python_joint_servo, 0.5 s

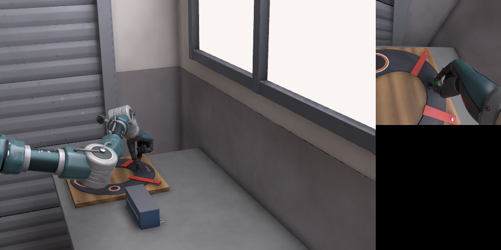R joints 71 5 -73 71 50 -64 29, 629 173 67, 0 0 -100, 81 58 0, 0, tips 14 35 125, 19 56 126, 7 44 72, -10 41 65, -21 39 58. Torso joints 633. Base. Camera 66 -1438 783, 41 85 -33, 90 -44 -2
arm.servo_j([1.237, 0.080, -1.270, 1.241, 0.865, -1.125, 0.506])
arm.gripper.move(0.000)
arm.move_thumb(0.014, 0.035, 0.125)
arm.move_index(0.019, 0.056, 0.126)
arm.move_middle(0.007, 0.044, 0.072)
arm.move_ring(-0.010, 0.041, 0.065)
arm.move_little(-0.021, 0.039, 0.058)
torso.move(0.633)
base.move(0.000, 0.000, 0.000)

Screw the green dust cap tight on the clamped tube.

arm.servo_j([1.237, 0.080, -1.270, 1.241, 0.866, -1.126, 0.506])
arm.gripper.move(0.008)
arm.move_thumb(0.017, 0.029, 0.124)
arm.move_index(0.016, 0.061, 0.126)
arm.move_little(-0.021, 0.040, 0.058)
